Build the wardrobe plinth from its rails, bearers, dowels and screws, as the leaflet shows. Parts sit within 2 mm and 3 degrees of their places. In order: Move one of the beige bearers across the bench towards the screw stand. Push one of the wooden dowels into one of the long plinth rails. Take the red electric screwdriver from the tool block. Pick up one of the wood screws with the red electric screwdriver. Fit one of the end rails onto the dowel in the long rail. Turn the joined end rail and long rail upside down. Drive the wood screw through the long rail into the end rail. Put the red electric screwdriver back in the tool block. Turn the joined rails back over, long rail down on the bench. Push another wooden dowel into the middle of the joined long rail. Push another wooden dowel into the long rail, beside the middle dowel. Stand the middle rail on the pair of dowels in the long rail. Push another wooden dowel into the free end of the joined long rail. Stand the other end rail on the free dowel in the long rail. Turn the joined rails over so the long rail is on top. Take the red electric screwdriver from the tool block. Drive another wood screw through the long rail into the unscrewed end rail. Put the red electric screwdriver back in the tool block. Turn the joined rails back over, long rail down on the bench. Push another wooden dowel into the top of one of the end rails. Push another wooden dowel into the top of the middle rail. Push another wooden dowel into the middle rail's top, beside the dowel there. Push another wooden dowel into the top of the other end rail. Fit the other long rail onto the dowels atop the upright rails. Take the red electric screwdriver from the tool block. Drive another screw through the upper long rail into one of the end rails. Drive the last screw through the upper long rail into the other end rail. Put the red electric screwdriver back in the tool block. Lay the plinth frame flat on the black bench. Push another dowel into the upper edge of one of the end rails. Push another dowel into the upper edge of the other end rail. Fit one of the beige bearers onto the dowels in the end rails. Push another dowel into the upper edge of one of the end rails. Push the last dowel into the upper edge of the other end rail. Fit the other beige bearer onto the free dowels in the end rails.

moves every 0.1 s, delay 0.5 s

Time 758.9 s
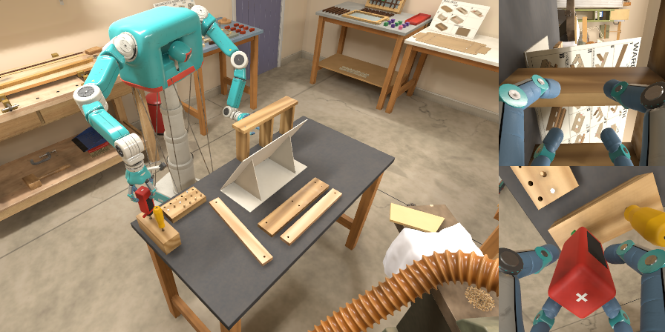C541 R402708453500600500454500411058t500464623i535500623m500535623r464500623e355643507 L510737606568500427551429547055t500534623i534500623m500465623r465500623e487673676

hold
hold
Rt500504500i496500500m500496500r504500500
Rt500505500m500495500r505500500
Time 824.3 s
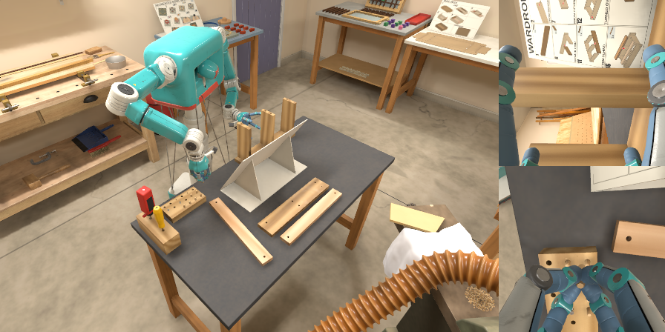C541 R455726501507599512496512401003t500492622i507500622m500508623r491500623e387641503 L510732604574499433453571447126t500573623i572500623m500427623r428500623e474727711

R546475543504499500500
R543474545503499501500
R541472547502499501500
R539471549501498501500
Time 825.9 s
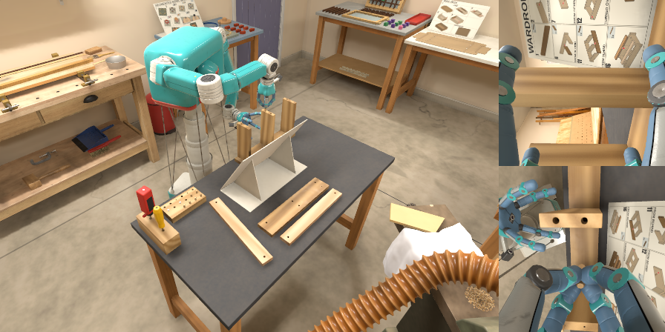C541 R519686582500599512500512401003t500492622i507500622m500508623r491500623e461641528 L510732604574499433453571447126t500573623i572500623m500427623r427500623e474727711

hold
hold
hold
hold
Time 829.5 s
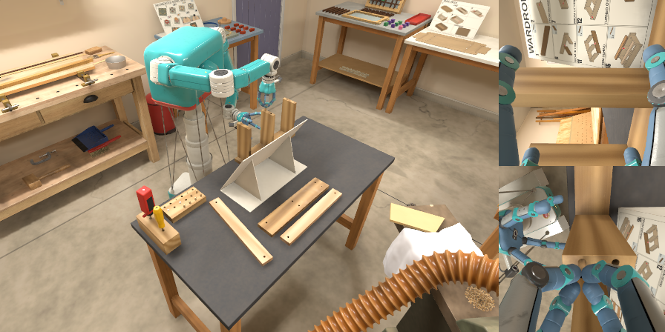C541 R520694594496600500500500400008t500489622i509500622m500511622r488500622e472642543 L510732604574499433453571447126t500573623i572500623m500427623r428500623e474727711

R499499500t500504500i496500500m500496500r505500500
R499500499500500499500t500505500i496500500m500495500r505500500
R499501499500500498500t500504500i495500500m500495500r506500500
R499501499t500504500i495500500m500495500r506500500
R499500499501500499500t500505500i495500500m500495500r506500499
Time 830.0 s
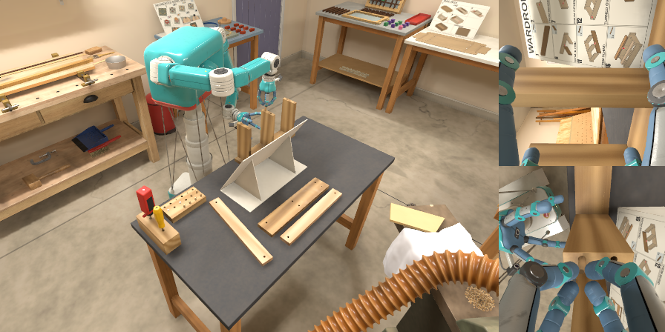C541 R520693594496600500500500400012t500488623i513500623m500513623r487500623e472641543 L510732604574499433453571447126t500573623i572500623m500427623r428500623e474727711

R499500499501500498500t500503499i497500499m500497499r504500498
R498500499500500498500t500505497i492500496m500492496r510500495
R498501499t500506497m500491496
R499504499500500499500i492500496m500492496
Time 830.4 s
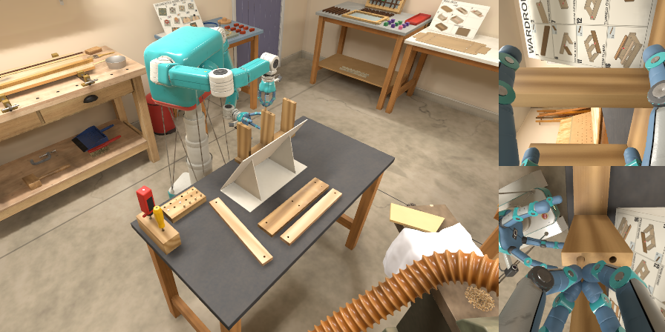C541 R520694593498600500500500400003t500492623i509500624m500508624r492500625e471642542 L510732604574499433453571447126t500573623i572500623m500427623r427500623e474727711

R500507500
R499509500
R499514499t500517489i475500483m500475482r527500481
R500516499t500527477i462500463m500462462r540500460
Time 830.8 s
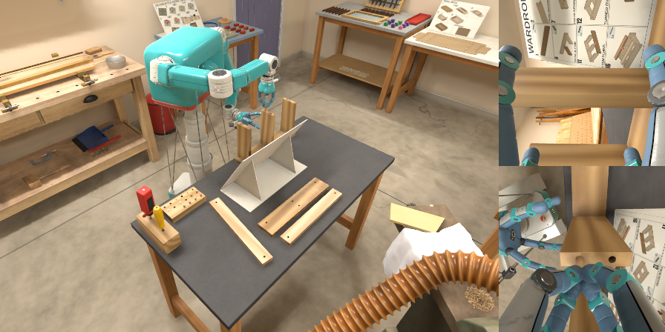C541 R520695593500600500500500400000t500493624i507500624m500507624r493500624e470642540 L510732604574499433453571447126t500573623i572500623m500427623r428500623e474727711

R499518498t500528475i460500459m500461458r542500456
R499520497t500524481i464500466m500465466r538500464
R500521496t500520486i469500474m500469474r534500472
R500520496t500516490i473500480m500474480r529500478
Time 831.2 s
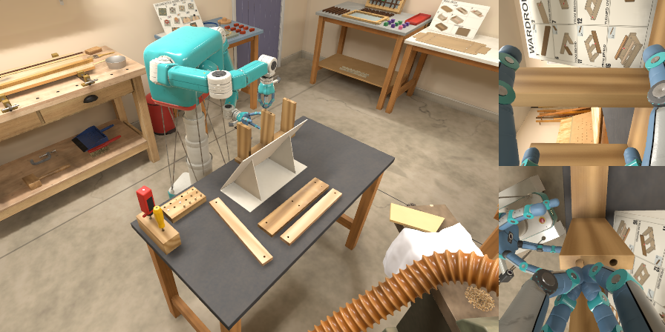C541 R520696593501600501500501400000t500495623i507500624m500507624r493500625e470643540 L510732604574499433453571447126t500573623i572500623m500427623r428500623e474727711

Rt500512493i479500486m500479486r524500484
Rt500508496i484500491m500485491r518500489
Rt500504499i490500495m500490495r512500494
hold
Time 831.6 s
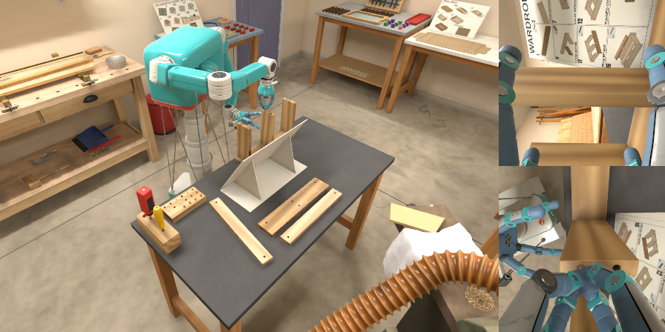C541 R520698593502600502501501400000t500497621i506500623m500505623r494500624e470645540 L510732604574499433453571447126t500573623i572500623m500427623r428500623e474727711

R500519496i489500494
R500521496r513500493
R500522496
R500523496
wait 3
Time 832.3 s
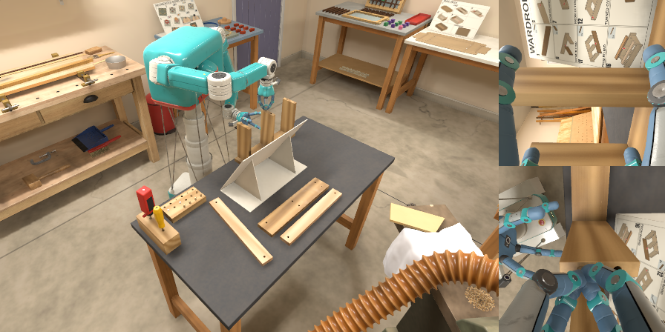C541 R520699594502600502501502400000t500497621i508500624m500506624r494500625e470645540 L510732604574499433453571447126t500573623i572500623m500427623r428500623e474727711

R499510495t500502500i494500497m500495497r507500497
R497497492t500499500i499500500m500499500r501500500
R491485486t500499499i501500500m500502500r499500500
R482474477t500500498i502500499m500503500r498500499
R470478466t500493500i507500499m500509499r492500498
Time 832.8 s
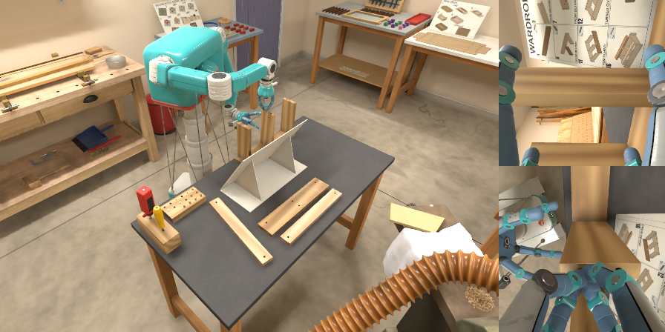C541 R520699594502600502501502400000t500497621i508500624m500506624r493500625e470645540 L510732604574499433453571447126t500573623i572500623m500427623r428500623e474727711

R463489456t500491501i508500499m500509499r491500498
R460499451t500491502r493500499
R459503451t500495501i503500500
R458507451
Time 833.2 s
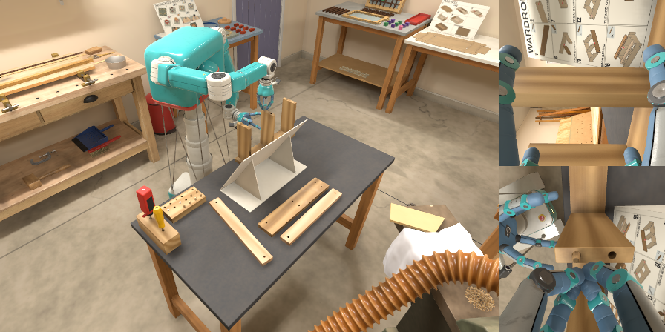C541 R517695589500600501500501400000t500494622i510500625m500507624r491500626e469643537 L511733604574499433453570447126t500573623i572500623m500427623r428500623e474727711

R459509451t500499500i500500499
R460512450e441496473
R460515451
R460517452
